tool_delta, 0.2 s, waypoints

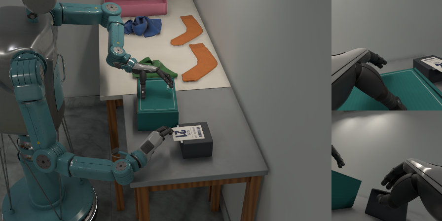R -4 1042 1226, 50 38 78, 53 -85 7, 24, tips 15 27 124, 21 66 125, 4 67 125. L -34 998 1451, 38 74 -56, -93 31 -22, 96, tips 14 15 122, 21 -106 124, 4 -106 125. Base. Camera 1119, 0 60 80, 100 0 0

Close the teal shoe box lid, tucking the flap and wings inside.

R499500501500500500499t500500500i500500500m500500500 L495503506498499498500t499499499i500500500m500500500 B500500500
